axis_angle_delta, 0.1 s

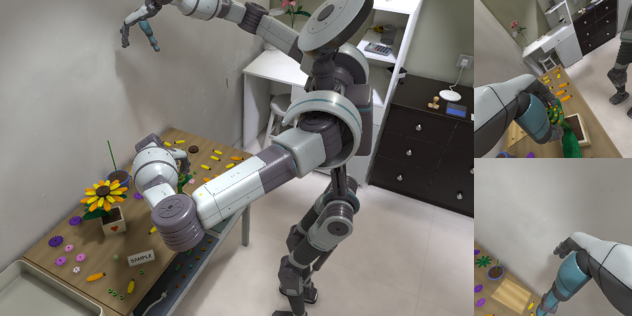R 804 -133 632, 0 0 -100, 100 0 0, 119, tips 21 -14 152, 30 130 154, 6 130 155. L 558 129 208, -1 2 -100, 13 99 2, 49, tips 23 -22 153, 33 -90 154, 9 -93 154. Base. Camera -27 1146 1271, 24 -73 -64, -95 -31 0

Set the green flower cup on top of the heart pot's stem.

right position: 0.1 0.0 0.0; thumb: 0.0 0.0 0.0; index: 0.0 0.0 0.0
left position: 0.0 0.0 -1.0; rotation: 0.17 0.91 -0.37 0.1; gripper: 3.5; thumb: 0.1 -3.6 -0.9; index: -0.2 1.7 -0.4; middle: 0.0 1.7 -0.4
base: 0.0 0.0 0.0
